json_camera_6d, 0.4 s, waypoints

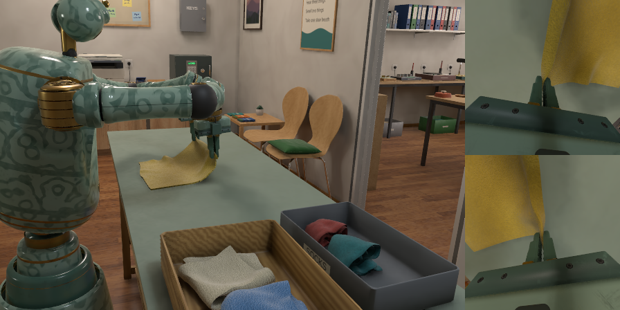R -61 -3 1384, 4 95 32, 92 -16 35, 6. L -142 -68 1607, 5 95 30, -94 15 -31, 4. Base. Camera 469, 2 -96 -28
{"right": {"position": [-0.061, -0.003, 1.384], "rotation": [-0.380, -0.277, 0.882, 0.924, -0.159, 0.348], "gripper": 0.006}, "left": {"position": [-0.142, -0.068, 1.607], "rotation": [0.336, 0.268, -0.903, -0.940, 0.150, -0.305], "gripper": 0.004}, "base": [0.000, 0.000, 0.000]}

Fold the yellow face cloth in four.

{"right": {"position": [-0.062, -0.006, 1.383], "rotation": [-0.372, -0.277, 0.886, 0.927, -0.156, 0.341], "gripper": 0.007}, "left": {"position": [-0.143, -0.070, 1.607], "rotation": [0.337, 0.268, -0.903, -0.940, 0.154, -0.305], "gripper": 0.000}, "base": [0.000, 0.000, 0.000]}
